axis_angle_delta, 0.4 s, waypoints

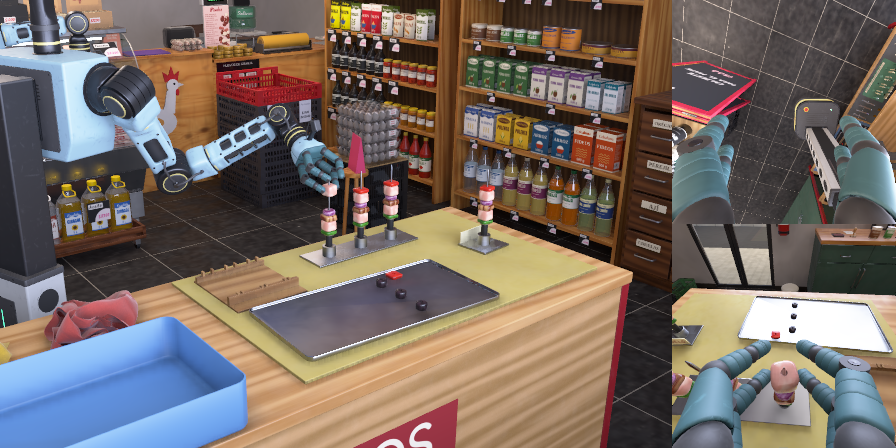R 369 -579 207, -23 -82 -53, -96 27 1, 25, tips 19 -21 131, 19 21 131, -19 21 131, -19 -22 131. L 419 342 302, 0 0 -100, 0 -100 0, 112, tips 19 66 131, 19 -66 131, -19 -66 131, -19 66 131. Base. Camera -1122 -1576 751, 79 52 -34, 55 -84 0

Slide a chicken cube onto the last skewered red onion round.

right position: 0.0 0.0 -4.1; rotation: 0.89 0.32 -0.33 0.1; gripper: 2.5; thumb: 0.0 0.0 0.0; index: 0.0 0.0 0.0; middle: 0.0 -0.8 -0.2; ring: 0.0 0.8 -0.2
left position: 0.0 0.0 0.0
